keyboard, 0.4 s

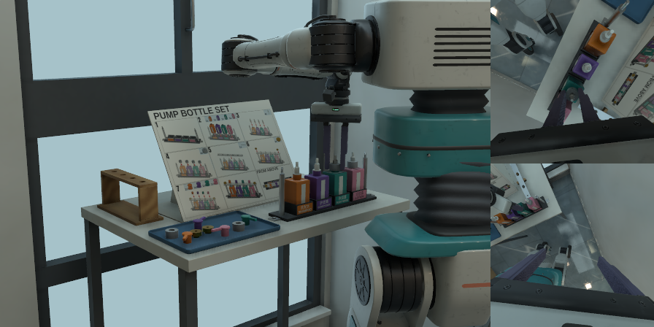R 575 44 1566, 0 100 0, 99 0 12, 128. L 241 353 1653, 0 100 -1, -97 0 25, 29. Base. Camera 465, 0 21 98, 100 0 0

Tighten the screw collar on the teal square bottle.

L> z15
